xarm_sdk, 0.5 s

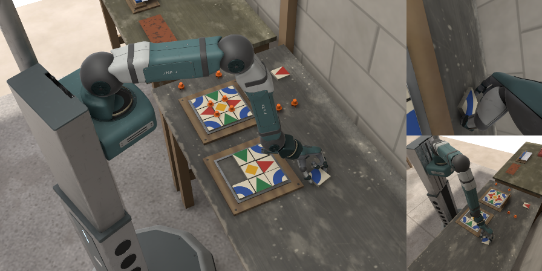R 515 -387 13, -3 -54 -84, 100 -6 1, 33, tips 14 14 124, 15 80 125, 6 44 71. Base. Camera -341 -928 1340, 40 53 -75, 74 -67 -7
arm.set_servo_cartesian([514.8, -386.6, 13.5, 179.7, 32.9, 86.5])
arm.set_gripper_position(294)
arm.move_thumb(13.9, 13.8, 124.1)
arm.move_index(14.8, 80.2, 125.3)
arm.move_middle(6.3, 43.8, 70.7)
base.move(0.0, 0.0, 0.0)

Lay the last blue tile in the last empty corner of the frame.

arm.set_servo_cartesian([514.7, -390.3, 13.2, 179.8, 12.8, 65.5])
arm.set_gripper_position(160)
arm.move_thumb(15.6, 24.3, 123.1)
arm.move_index(15.8, 68.2, 124.3)
arm.move_middle(6.3, 43.8, 64.7)
